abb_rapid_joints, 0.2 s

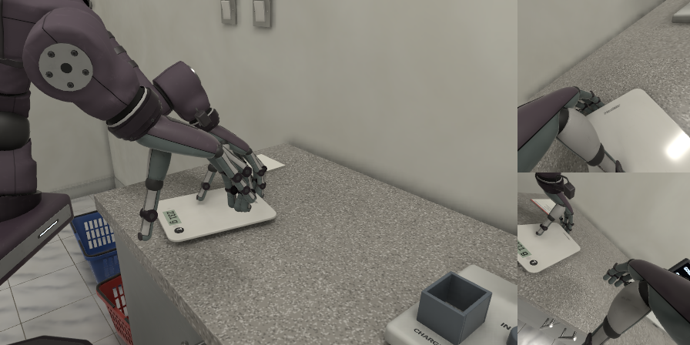R joints 19 18 36 98 -19 38 -26, 633 -173 1018, 8 -4 -100, 72 69 3, 114, tips 15 -24 137, 21 110 141, 4 109 141, -13 110 136, -28 111 118. L joints -45 29 -35 116 -49 24 91, 618 134 899, -2 -22 -98, -83 -54 14, 114, tips 15 25 137, 21 -110 141, 4 -110 140, -13 -110 136, -28 -111 118. Torso joints 432. Camera 793 -641 1292, -13 91 -40, 99 14 -1
T_ROB_R: MoveAbsJ [18.5,17.5,35.7,97.7,-18.8,38.3,-26.1], vmax, fine, tool0;
T_ROB_R: g_MoveTo 114.2;
T_ROB_R: Set_thumb [15.1,-24.5,137.4];
T_ROB_R: Set_index [21.2,109.8,140.5];
T_ROB_R: Set_middle [4.0,109.5,140.5];
T_ROB_R: Set_ring [-12.5,110.0,135.9];
T_ROB_R: Set_little [-28.1,111.1,118.1];
T_ROB_L: MoveAbsJ [-45.1,28.6,-34.6,116.3,-49.0,24.4,91.3], vmax, fine, tool0;
T_ROB_L: g_MoveTo 114.2;
T_ROB_L: Set_thumb [15.0,24.5,137.3];
T_ROB_L: Set_index [21.1,-109.9,140.8];
T_ROB_L: Set_middle [3.9,-110.1,140.2];
T_ROB_L: Set_ring [-12.6,-109.9,135.6];
T_ROB_L: Set_little [-28.0,-111.1,118.1];
Set_torso [432.0];

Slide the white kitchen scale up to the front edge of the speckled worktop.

T_ROB_R: MoveAbsJ [18.5,17.5,35.7,97.8,-18.8,38.2,-26.1], vmax, fine, tool0;
T_ROB_R: Set_thumb [15.1,-24.4,137.4];
T_ROB_R: Set_index [21.1,109.6,140.6];
T_ROB_L: MoveAbsJ [-56.3,28.3,-41.1,122.3,-50.7,27.3,105.2], vmax, fine, tool0;
T_ROB_L: Set_thumb [15.1,24.4,137.4];
T_ROB_L: Set_index [21.1,-107.3,141.1];
T_ROB_L: Set_middle [3.9,-106.9,140.4];
T_ROB_L: Set_ring [-12.6,-108.0,135.9];
